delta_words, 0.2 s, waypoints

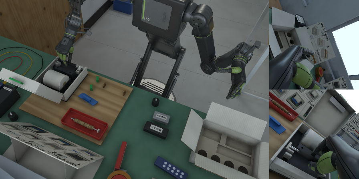R -323 892 863, -7 98 -18, -40 -20 -89, 6, tips 15 31 125, 16 59 125, 7 45 62, -10 42 56, -22 41 51. L 414 693 586, -89 -1 -46, -42 -35 84, 96, tips 15 12 123, 21 -106 124, 4 -106 125, -13 -107 122, -28 -104 102. Base. Camera 1004, 4 79 61, 100 -5 0

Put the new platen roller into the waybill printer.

R down 11 tipaway 0 close 6t501515495i502486495m500500500r500500501l500500500 L right 0 B500500500
